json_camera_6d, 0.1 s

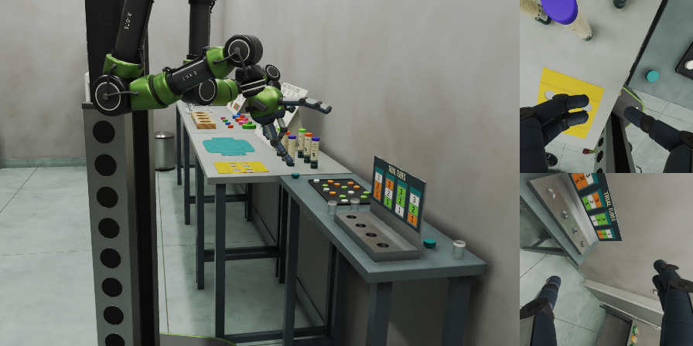R 104 -88 1162, 80 60 -8, 54 -76 -35, 126, tips 0 -75 146, 12 74 147, -12 74 147. L 54 -118 1880, -3 97 26, 45 24 -86, 44, tips 0 31 130, 12 -30 131, -12 -30 131. Base. Camera 484, 3 -97 -26
{"right": {"position": [0.104, -0.088, 1.162], "rotation": [0.277, -0.237, 0.931, 0.539, -0.764, -0.355], "gripper": 0.126, "thumb": [0.000, -0.075, 0.146], "index": [0.012, 0.074, 0.147], "middle": [-0.012, 0.074, 0.147]}, "left": {"position": [0.054, -0.118, 1.880], "rotation": [0.891, -0.094, 0.444, 0.454, 0.241, -0.858], "gripper": 0.044, "thumb": [0.000, 0.031, 0.130], "index": [0.012, -0.030, 0.131], "middle": [-0.012, -0.030, 0.131]}, "base": [0.000, 0.000, 0.000]}

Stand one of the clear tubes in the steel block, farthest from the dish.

{"right": {"position": [0.104, -0.089, 1.163], "rotation": [0.277, -0.237, 0.931, 0.539, -0.764, -0.355], "gripper": 0.126, "thumb": [0.000, -0.075, 0.146], "index": [0.012, 0.074, 0.147], "middle": [-0.012, 0.074, 0.147]}, "left": {"position": [0.054, -0.118, 1.880], "rotation": [0.891, -0.094, 0.444, 0.453, 0.241, -0.858], "gripper": 0.044, "thumb": [0.000, 0.031, 0.129], "index": [0.012, -0.031, 0.131], "middle": [-0.012, -0.031, 0.131]}, "base": [0.000, -0.001, -0.001]}
